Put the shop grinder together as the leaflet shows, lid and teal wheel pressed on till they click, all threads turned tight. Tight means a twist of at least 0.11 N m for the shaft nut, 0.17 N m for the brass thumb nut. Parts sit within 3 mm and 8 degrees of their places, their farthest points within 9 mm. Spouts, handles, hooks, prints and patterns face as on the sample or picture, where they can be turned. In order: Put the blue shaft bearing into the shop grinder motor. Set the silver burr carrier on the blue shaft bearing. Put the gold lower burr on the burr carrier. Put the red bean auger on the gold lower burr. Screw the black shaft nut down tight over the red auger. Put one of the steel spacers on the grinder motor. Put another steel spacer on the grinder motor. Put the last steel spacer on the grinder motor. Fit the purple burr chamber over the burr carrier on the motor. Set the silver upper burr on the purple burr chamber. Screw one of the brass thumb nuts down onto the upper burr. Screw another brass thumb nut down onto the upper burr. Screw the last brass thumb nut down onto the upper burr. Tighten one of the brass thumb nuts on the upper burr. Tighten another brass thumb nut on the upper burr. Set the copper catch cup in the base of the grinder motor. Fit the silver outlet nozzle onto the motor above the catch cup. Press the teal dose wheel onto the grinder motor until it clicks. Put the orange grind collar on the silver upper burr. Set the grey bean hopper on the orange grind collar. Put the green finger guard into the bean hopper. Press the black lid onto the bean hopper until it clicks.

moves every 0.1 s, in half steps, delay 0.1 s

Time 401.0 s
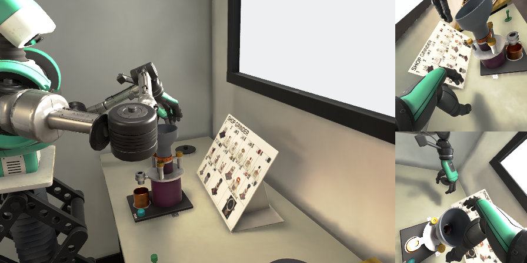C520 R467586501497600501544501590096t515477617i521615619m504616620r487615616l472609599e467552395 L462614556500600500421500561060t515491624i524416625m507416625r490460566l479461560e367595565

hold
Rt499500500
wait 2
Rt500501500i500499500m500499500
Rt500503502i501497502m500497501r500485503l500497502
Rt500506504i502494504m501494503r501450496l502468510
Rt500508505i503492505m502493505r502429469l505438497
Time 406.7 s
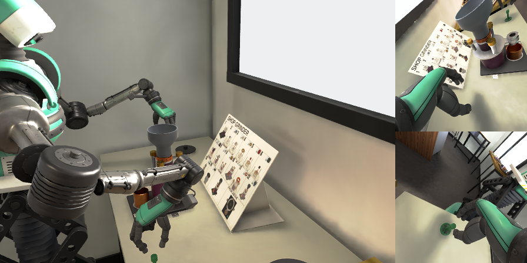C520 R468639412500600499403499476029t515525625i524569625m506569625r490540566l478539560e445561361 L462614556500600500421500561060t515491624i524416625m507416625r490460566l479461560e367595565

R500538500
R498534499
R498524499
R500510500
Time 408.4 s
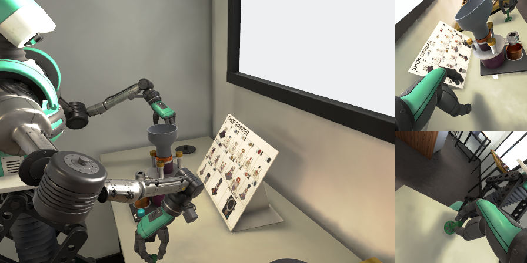C520 R468648412500600499403499476011t515533625i524559626m506560626r490540566l478539560e446565363 L462614556500600500421500561060t515491624i524416625m507416625r490460566l479461560e367595565

Rt501515495r500500497
Ri498493498r500500497l501500497
Rm499493497
Rr500500497
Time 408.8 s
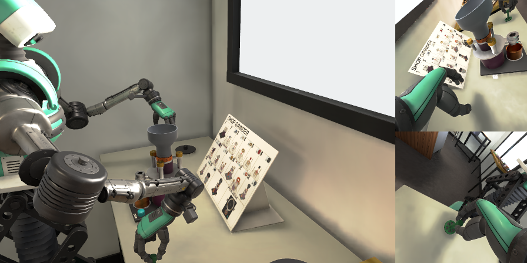C520 R468648412500600499403499476009t515535624i524559625m507560625r490540562l479539557e446565363 L462614556500600500421500561060t515491624i524416625m507416625r490460566l479461560e367595565

Rr500500497l500500498
Rt501512497m500494498l500500498
R500490503t501510497i499495498m500495498r500501497l500500498
R500472506l500501498
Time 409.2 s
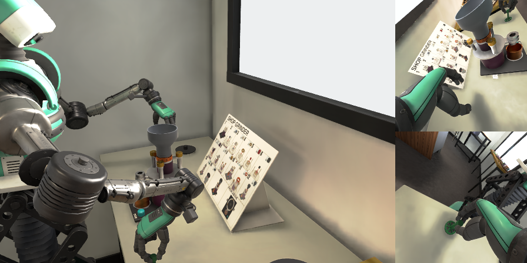C520 R468648412500600499403499476009t515535624i523559625m506560625r490540559l479539554e446565363 L462614556500600500421500561060t515491624i524416625m507416625r490460566l479461560e367595565

R500450518500506500500
R500432537500514500500t500510497r499501499
R499420557500520500500
R498416570500524500500t500511496i499494498r500501499l500501499
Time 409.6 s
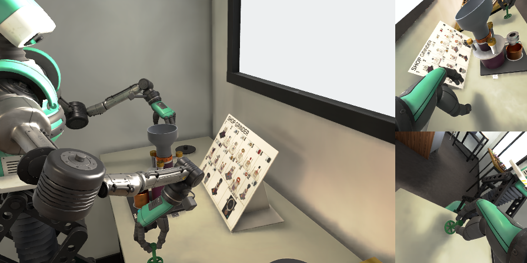C520 R468639416500600499402500481010t515535624i523559625m506560625r490541557l479540552e446563362 L462614556500600500421500561060t515491624i524416625m507416625r490460566l479461560e367595565

R500416577502526501500t501513496i499493498m500493497r500501499
R500416577502528501500t501514496e526490525
R499418578500528500500r500501499l500501500
R497418577500528500500
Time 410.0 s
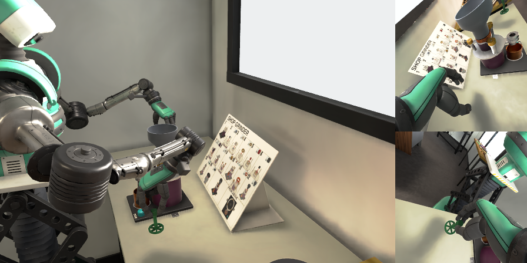C520 R468622431500600499400500498009t515535624i524559625m506560625r490542556l478541551e450561366 L462614556500600500421500561060t515491624i524416625m507416625r490460566l479461560e367595565

R500416577500528500500t501514495
R500416577502526501500
R500418577502526501500
R499418575500528500500
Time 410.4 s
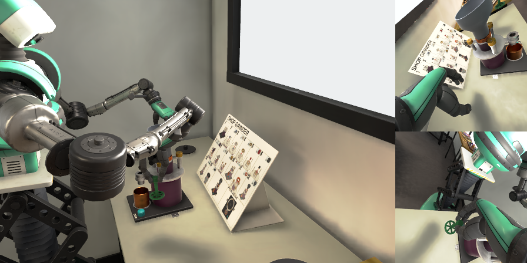C520 R468605446500600499402500518009t515535624i524559625m506560625r490543556l478542551e456560373 L462614556500600500421500561060t515491624i524416625m507416625r490460566l479461560e367595565

R499418575500528500500e529478543
R499416575500528500500
R500416577500526500500
R500416577501526498500
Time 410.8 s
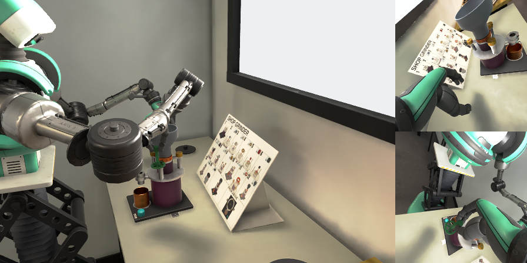C520 R468588462499600499407500536009t515535624i524559625m506560625r490543556l478542551e462556382 L462614556500600500421500561060t515491624i524416625m507416625r490460566l479461560e367595565

R500426577501528498500
R499438578503528500500
R498458582502528501500e515476553
R498480588500532500500
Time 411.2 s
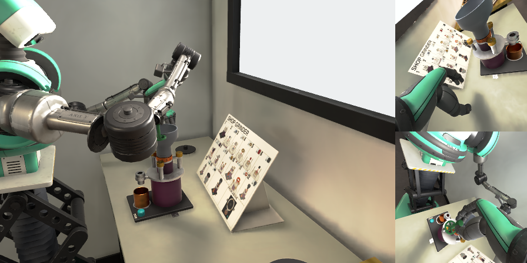C520 R468573478499600499415500553009t515536624i524559625m506560625r490543556l478542551e467551394 L462614556500600500421500561060t515491624i524416625m507416625r490460566l479461560e367595565

R499496587501532498500
R500506577501528498500
R500510558501520498500
R500514537501514498500
